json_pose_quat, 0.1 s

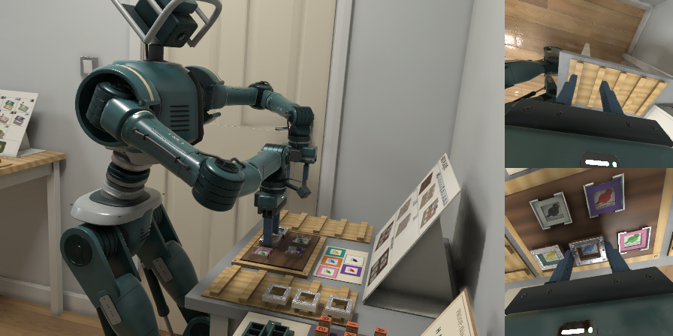R 365 1 836, 2 2 -100, 0 -100 -2, 56. L 358 296 906, 0 1 -100, 100 1 0, 43. Base. Camera 648 -1158 1282, -28 93 -22, 95 30 6
{"right": {"position": [0.365, 0.001, 0.836], "rotation": [0.008, -1.000, 0.001, -0.009], "gripper": 0.056}, "left": {"position": [0.358, 0.296, 0.906], "rotation": [0.002, -0.705, -0.709, -0.003], "gripper": 0.043}, "base": [0.000, 0.000, 0.000]}

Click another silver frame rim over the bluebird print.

{"right": {"position": [0.366, 0.001, 0.834], "rotation": [0.002, -1.000, 0.000, -0.003], "gripper": 0.047}, "left": {"rotation": [0.001, -0.705, -0.710, -0.003]}}
